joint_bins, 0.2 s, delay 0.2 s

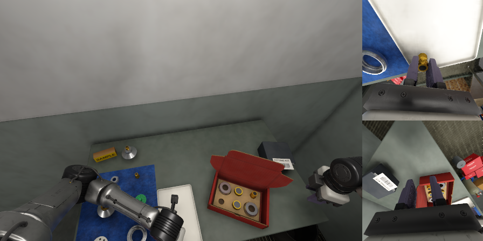R joints 79 28 -92 70 83 -80 -64, 635 -189 184, 0 0 -100, -96 -30 0, 30. L joints 26 39 -73 129 36 -97 96, 265 129 44, 0 0 -100, 30 -95 0, 20. Torso joints 442. Base. Camera 222 47 768, 52 40 -76, 61 -79 0

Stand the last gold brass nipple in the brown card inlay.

128 128 128 128 128 128 128 82 131 128 131 133 133 122 129 25 128 128 128 128
